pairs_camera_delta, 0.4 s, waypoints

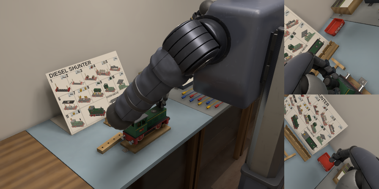R 182 -215 1318, 0 88 48, -93 -18 32, 78, tips 15 0 124, 24 93 126, 7 93 126, -10 40 66, -21 39 59. L 85 44 1259, 0 87 48, 43 44 -79, 15, tips 15 -31 124, 24 -61 125, 6 -61 126, -10 -40 66, -21 -39 60. Base. Camera 774, 0 -88 -48

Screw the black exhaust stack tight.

R: position x=+0 y=+0 z=+0 grip=+1 thumb thumb_x=+0 thumb_y=-1 thumb_z=+0 index index_x=+0 index_y=+0 index_z=+0 middle middle_x=+0 middle_y=+0 middle_z=+0 ring ring_x=+0 ring_y=+0 ring_z=-1 little little_x=+0 little_y=+0 little_z=+0 | L: position x=+0 y=+2 z=+0 rotation rx=-0.5 ry=+3.3 rz=+1.9 grip=-15 thumb thumb_x=+0 thumb_y=-3 thumb_z=+0 index index_x=+0 index_y=+5 index_z=+0 middle middle_x=+0 middle_y=+4 middle_z=-1 ring ring_x=+0 ring_y=+0 ring_z=+0 little little_x=+0 little_y=+0 little_z=-1 | base forward=+0 left=+0 turn_left=+0.0
